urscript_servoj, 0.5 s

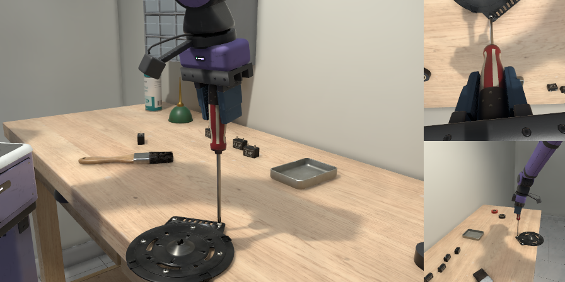R joints -40 29 -33 114 37 37 109, 776 91 200, 13 14 -98, -80 59 -2, 27. Camera 836 -494 331, -12 95 -29, 99 13 1
servoj([-0.7059, 0.5037, -0.5711, 1.9949, 0.6526, 0.6520, 1.9053])
rq_move(181)

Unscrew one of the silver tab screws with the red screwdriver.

servoj([-0.5697, 0.5011, -0.4223, 1.9540, 0.5666, 0.7307, 1.4520])
rq_move(207)
